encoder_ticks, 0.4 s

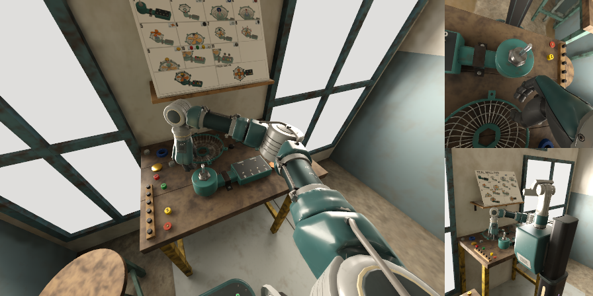R joints 78 27 -75 84 87 -100 -93, 517 -67 57, 44 -24 -86, -75 43 -51, 26, tips 15 27 124, 24 68 125, 6 67 125, -10 40 66, -21 39 60. Torso joints 562. Base. Head -21 43. Camera 71 -32 498, 71 -26 -66, -36 -93 -2
2941,2351,1195,3007,3043,909,986,26,15,27,124,24,68,125,6,67,125,-10,40,66,-21,39,60,562,0,0,2048,1811,2543

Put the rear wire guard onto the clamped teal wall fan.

2930,2354,1192,3001,3037,917,975,26,15,27,124,24,67,125,6,67,125,-10,40,66,-20,39,60,562,0,0,2048,1811,2543
